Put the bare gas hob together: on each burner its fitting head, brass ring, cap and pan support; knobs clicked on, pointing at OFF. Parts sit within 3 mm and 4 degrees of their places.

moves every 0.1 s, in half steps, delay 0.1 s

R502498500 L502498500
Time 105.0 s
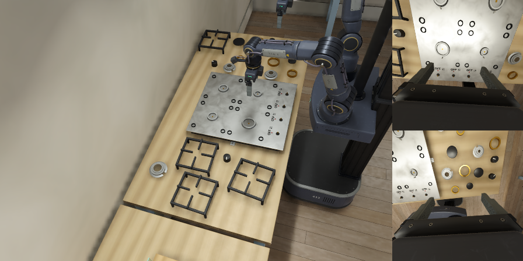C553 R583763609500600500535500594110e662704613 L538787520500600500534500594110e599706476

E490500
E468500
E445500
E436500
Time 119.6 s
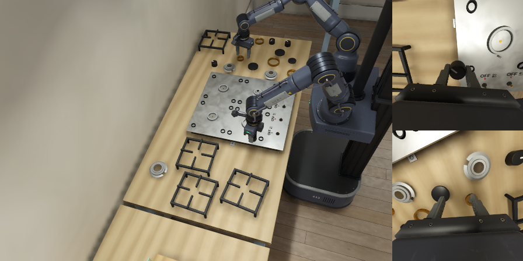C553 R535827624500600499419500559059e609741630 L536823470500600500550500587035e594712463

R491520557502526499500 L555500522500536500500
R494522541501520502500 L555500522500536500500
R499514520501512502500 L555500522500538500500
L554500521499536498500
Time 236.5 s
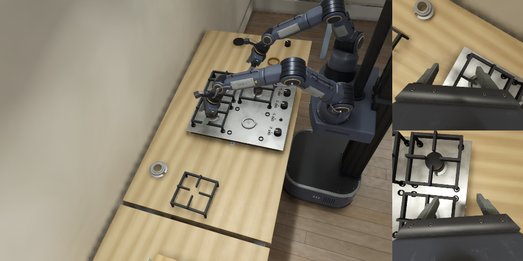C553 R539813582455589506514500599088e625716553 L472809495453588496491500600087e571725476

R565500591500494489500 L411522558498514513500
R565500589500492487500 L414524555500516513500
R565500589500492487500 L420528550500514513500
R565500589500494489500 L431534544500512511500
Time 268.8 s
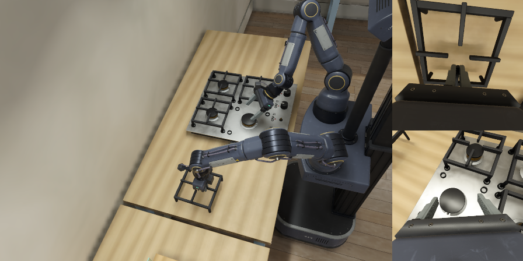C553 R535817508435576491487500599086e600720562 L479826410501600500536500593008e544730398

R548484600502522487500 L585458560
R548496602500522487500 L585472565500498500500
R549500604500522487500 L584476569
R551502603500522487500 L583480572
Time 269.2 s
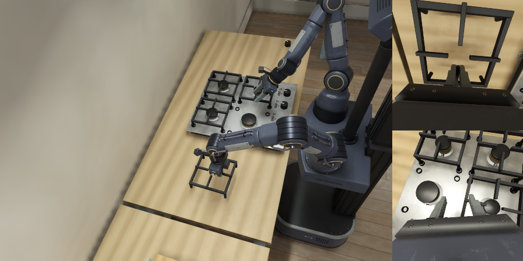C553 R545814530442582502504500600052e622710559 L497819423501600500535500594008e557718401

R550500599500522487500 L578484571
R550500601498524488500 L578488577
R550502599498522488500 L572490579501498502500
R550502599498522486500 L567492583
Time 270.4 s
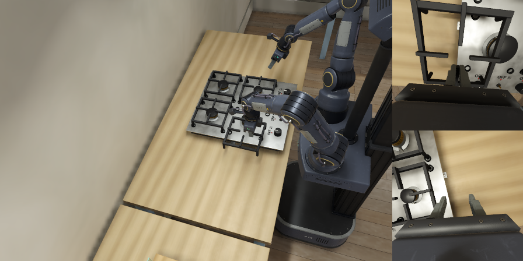C553 R572815587468593516546500589052e643706554 L534817472501600500533500594008e564710417

R538500572495516491500e521522539 L526496573
R544502582495520491500e523528543 L524500580
R549504591495522491500e524532547 L522502585503500501500
R550504595492522490500e524538553 L517504577
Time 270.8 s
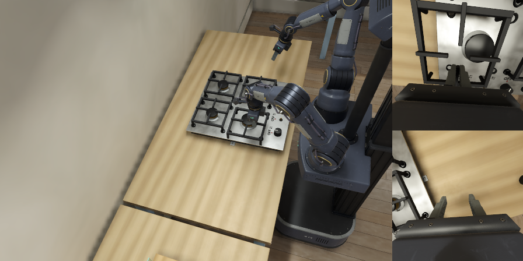C553 R580815604476596516557500582052e648711562 L539818488501600499532500595008e561712428

R548504596492522490500e528550560 L511508559
R548506594492522490500e534562565 L504506532
R550508593492522490500e535570567 L501500510
R550510593493522492500e529576564
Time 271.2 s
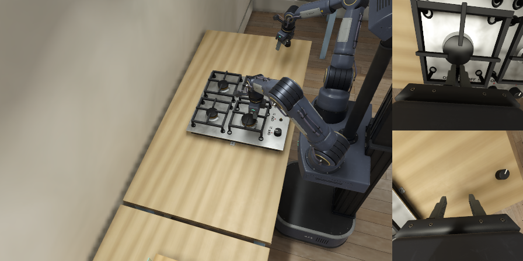C553 R590817625486598513570501571052e655722574 L541820500501600500532500595008e558715438

R549512591493522492500e512570555
R546518590491522492500
R545522591491522492500
R541530581491522492500
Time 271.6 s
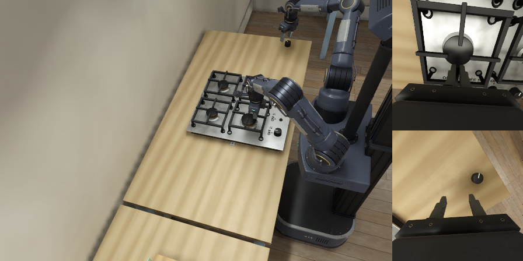C553 R601820646494600507581501558052e658737587 L541820499501600500532499595008e557715438

R536536570492520494500
R528540552494516496500e478564537
R518542530496512495500e483554527
R509530514497508497500 L501494497
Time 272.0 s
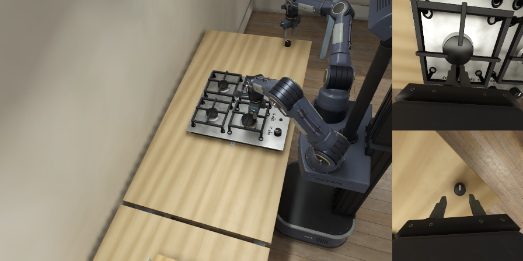C553 R608829659499600501588501547052e653751595 L541820499501600500532499595008e558715438

R503510503
hold
hold
hold
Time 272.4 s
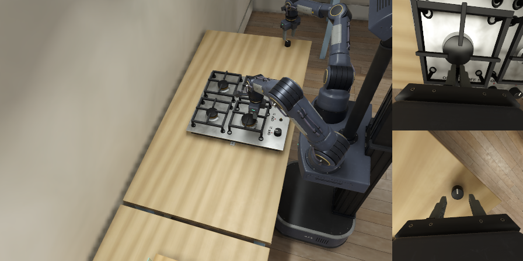C553 R608832661500600500589500545052e652756597 L541820499501600500532499595008e558715438

hold
hold
R501496496 L501494496
R500496494
R501496496
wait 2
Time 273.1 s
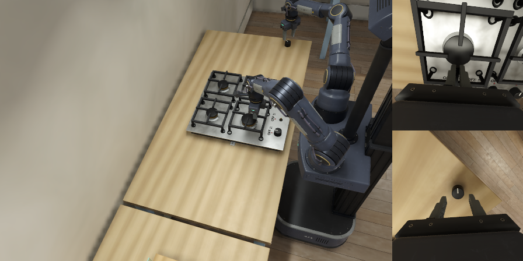C553 R608832660500600500589500545052e652755597 L541820499501600500532499595008e558715438

R501520497 L499504498501498504500
R501542496 L499512498
R503550497 L501514497
R501542497502502499500 L501510497
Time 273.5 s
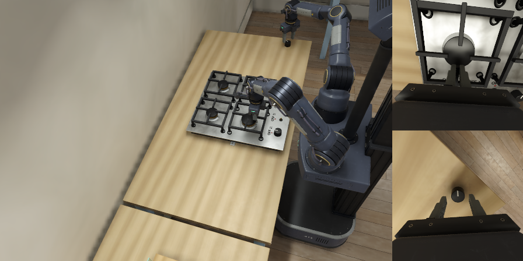C553 R608838660500600500589500545052e652758598 L541823499500600500532500595008e557716439

R501532497 L501506496
R501520497 L499502498
hold
R501500497
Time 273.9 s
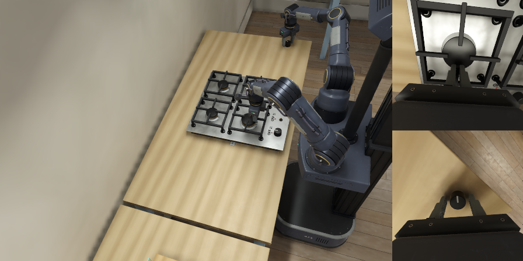C553 R608845660500600501590500544052e652761599 L541825499500600500531500595008e556717440

R501498497500500500468 L501500497500500500518
hold
hold
hold
hold
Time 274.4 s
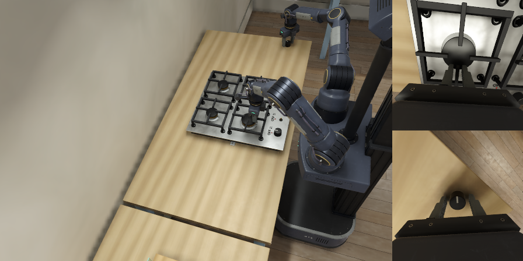C553 R608845660500600501590500544051e652761599 L541825499500600500531500595025e556717440

hold
hold
hold
R500466494500498500500 L500470494500496500500
R498436488500494500500 L498438486500490500540
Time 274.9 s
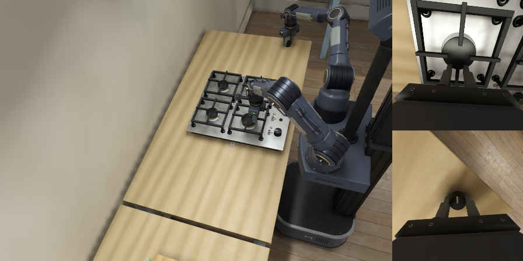C553 R608845660500600500590500544034e652761599 L541825499500600500532500595026e556717440

R495418472500490500500 L493420471501482502540
R493418452500488500500 L486420452500476500540
R487428428500486500500 L481428430500472500540
R481450411500486500500 L476442415500470500540
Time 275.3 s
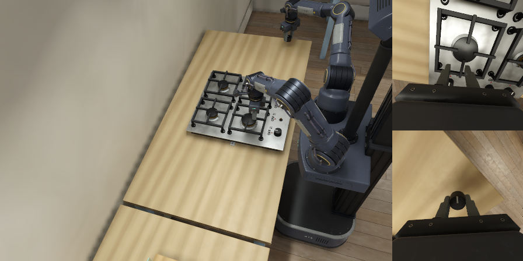C553 R607829655500600501587500550034e655751595 L539810493500600500520500598040e563711430

R479472399500486500500 L471456406500470500540
R478488394498486501500 L467468399500470500540
R478496394498486501500 L469480399500470500527
R477498392498486501500 L468486397500470500500
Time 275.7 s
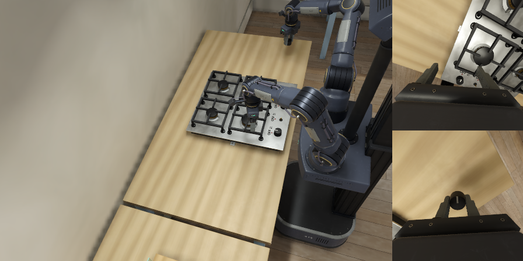C553 R603823634500600501581499559034e659737586 L532800474500600500497500600097e572706416

R477498392500486500500 L467492395500470500500
R477498392500486500500 L467496393498470501500
R477498392500484500500 L467500393498470501500
R478498394498484501500 L467500395500470500500
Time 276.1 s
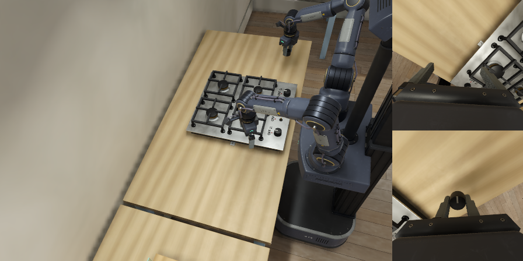C553 R597823611500600501574499567034e659728579 L525798452500600501475499597110e579705406

R477498392498486501500 L467498395500470500500
R478498394500486500500 L469498399500472500500
R478498394500486500500 L470498402498472501500
R478500396498486501500 L473500412498474501500
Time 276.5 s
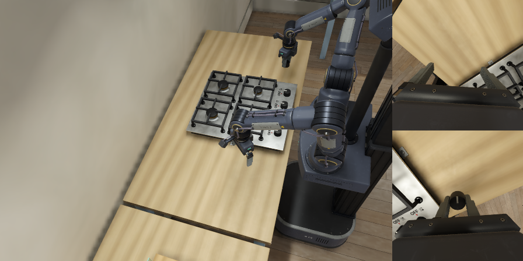C553 R593823591500600501567499574034e655721572 L519798432500600501456499590110e582705401

R476500394498486501500 L479500429500480500500
R478498396498486501500 L484500446500484500500
R478498394501484502500 L492498469
R478500394501484502500
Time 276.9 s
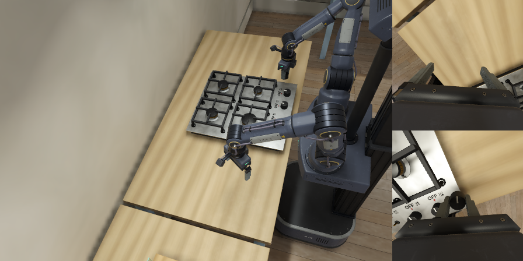C553 R587823565500600501558499581034e650718570 L513798414500600501440500580110e582706400

R476500396498486501500
R475500392498486501500
R478500394498486501500
R478500394498486501500
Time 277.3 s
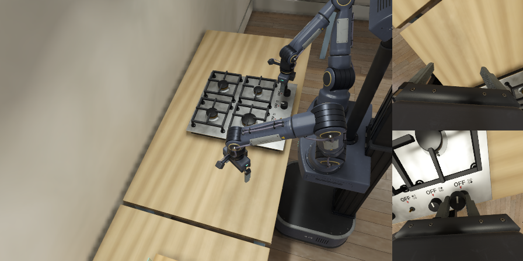C553 R582823542500600502548499588034e637720575 L512798412500600500439500579110e582706400

R478498394500486500500
R479500397500486500500
R480504401498486501500
R482506413498488501500
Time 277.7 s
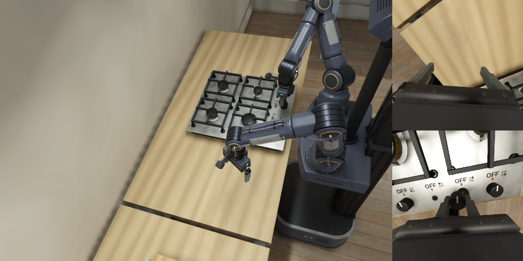C553 R577823520500600502539499592034e613725575 L512798412500600500439500579110e582706400

R486512433500490500500
R491518453500492500500
R496514476
hold
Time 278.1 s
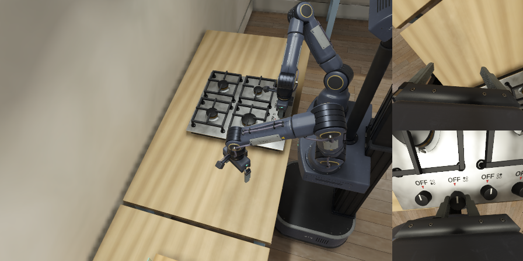C553 R573826504500600502532498595034e595729568 L512798412500600500439500580110e582706400

hold
hold
hold
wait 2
R501500504 L503500501
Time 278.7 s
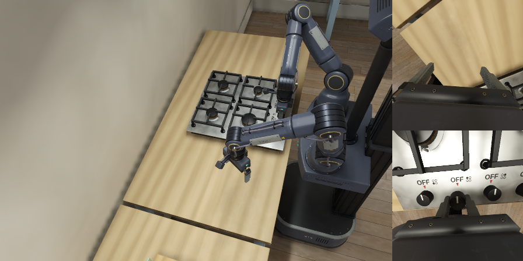C553 R573827504500600501531499595034e594730568 L512798412500600500439500579110e582706400

hold
L503498501
hold
hold
R504506499498498501500
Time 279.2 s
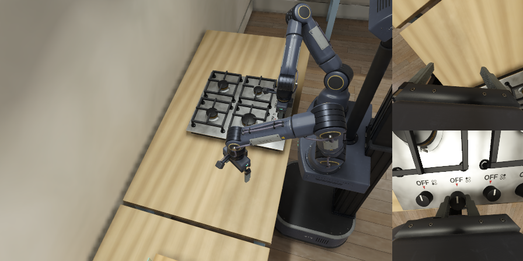C553 R573827504500600501531499595034e594730568 L512798413500600500439500580110e582706400

R506516498
R506520500
R504520501
R502522499
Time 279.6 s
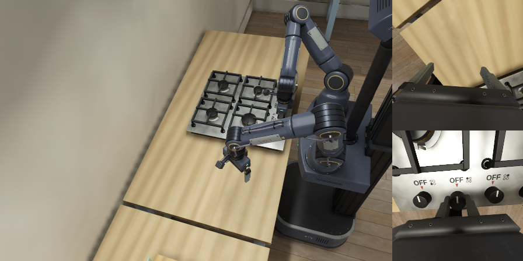C553 R574830504500600500531500595034e592731568 L512798413500600500439500580110e582706400

R502522499
R502520499
R502518499
R500524500
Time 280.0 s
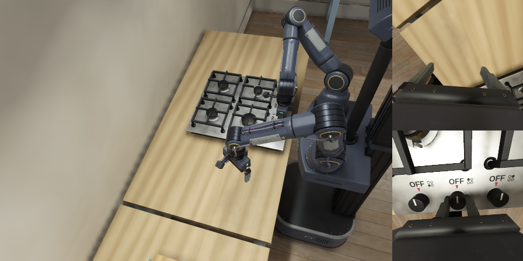C553 R574834504500600501530499595034e589734568 L512798413500600500439500580110e582706400

R501530502
hold
hold
R502518499
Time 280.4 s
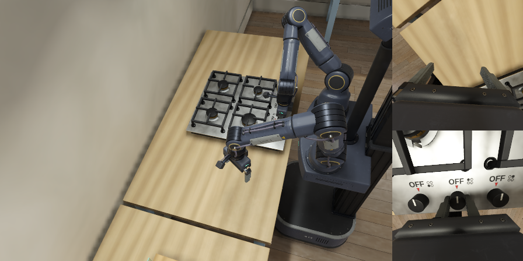C553 R574834504500600501530499595034e589734568 L513798413500600500439500580110e582706400

R502506499
R502502499
R502498499
hold
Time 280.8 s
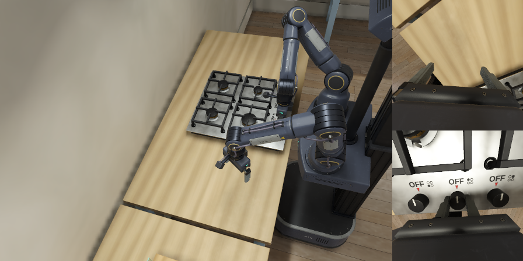C553 R574834504500600501530499595034e589734568 L512798413500600500439500579110e582706400

R502498499500500500518
hold
R500500500
hold
hold
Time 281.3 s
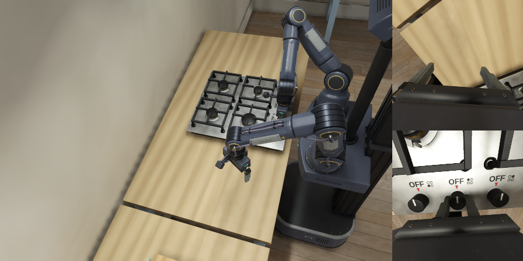C553 R574834504500600501530499595034e589733567 L512798413500600500439500580110e582706400

hold
hold
hold
R503470501498504501500
R502440506498510501540
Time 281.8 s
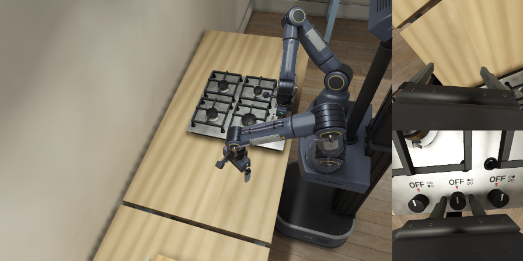C553 R574834504500600501531499595052e589734568 L512798413500600500439500579110e582706400

R502422514500518500540
R502412525500524500540e582456513
R500410540500528500540
R498418558500530500540
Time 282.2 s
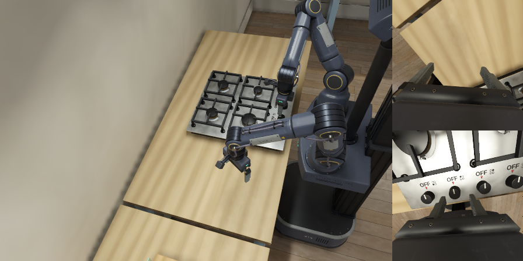C553 R573816508499600500544500590062e604724570 L512798413500600500439500579110e582706400

R497430573499532498540
R497442587501532497527
R496458596502532499500
R495470601500532500500
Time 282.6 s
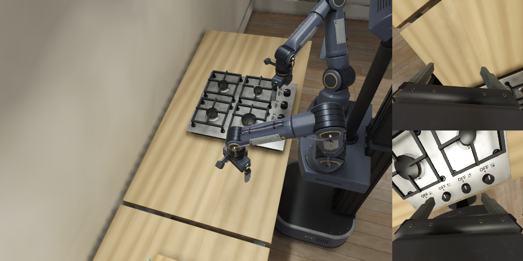C553 R572802524500600500564500577110e627716570 L512798413500600500439500579110e582705400

R495482605500530500500
R495492605502530499500
R495498605502530499500
R496498604500530500500
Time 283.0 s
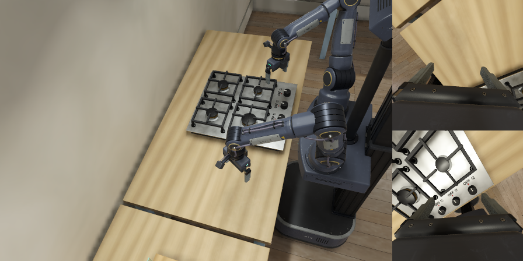C553 R570799547500600500580500560110e641713566 L512798413500600500439500579110e582705400

R496500602500530500500
R496500602503530501500
R496500596503528501500
R497498587502526499500
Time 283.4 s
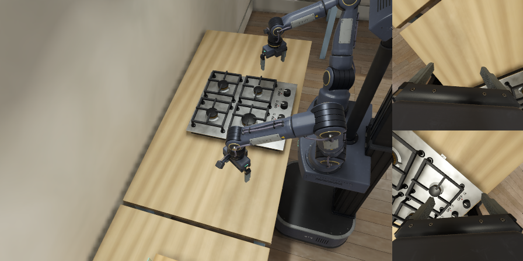C553 R569799569500600500591500541110e643715568 L512798413500600500439500580110e582705400

R498500570500522500500
R497500554500516500500
R499500530502508499500
hold
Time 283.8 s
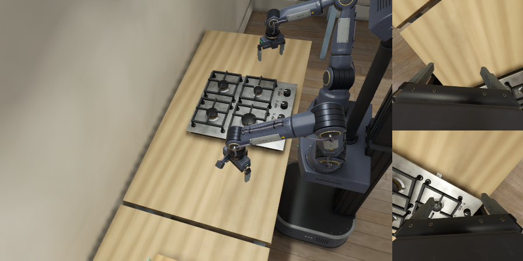C553 R568799583500600499596500527110e643718573 L512798413500600500439500579110e582705400

R501498497
hold
hold
hold
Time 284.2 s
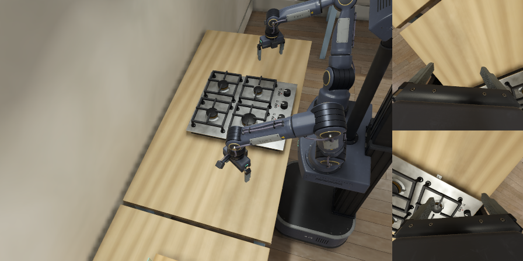C553 R568799583500600500596500527110e643719573 L512798413500600500439500579110e582705400

R501498497
hold
hold
hold
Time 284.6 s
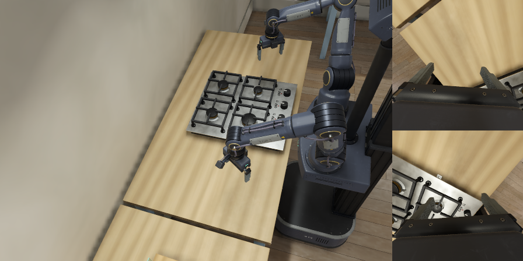C553 R568799583500600500596500527110e643719573 L512798413500600500439500579110e582705400

hold
hold
hold
hold
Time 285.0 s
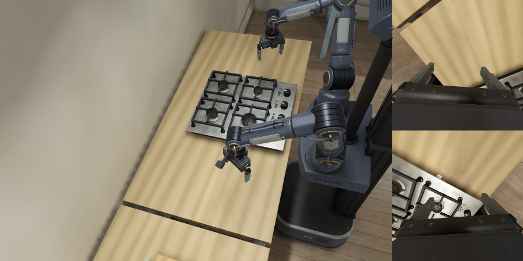C553 R568799583500600500596500527110e643719573 L512798413500600500439500579110e582705400

done
